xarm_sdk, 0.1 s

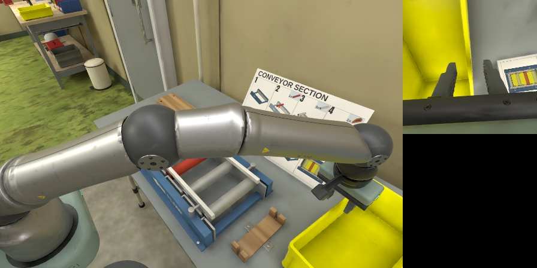R 661 -412 151, 21 -1 -98, 7 100 0, 39. Base. Camera 227 -476 657, 42 63 -65, 80 -60 -6
arm.set_servo_cartesian([660.8, -412.4, 150.5, 179.9, 12.1, 175.7])
arm.set_gripper_position(301)
base.move(0.0, 0.0, 0.0)

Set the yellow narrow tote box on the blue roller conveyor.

arm.set_servo_cartesian([661.2, -413.3, 147.3, 180.2, 11.9, 175.1])
base.move(0.0, -0.2, 0.0)
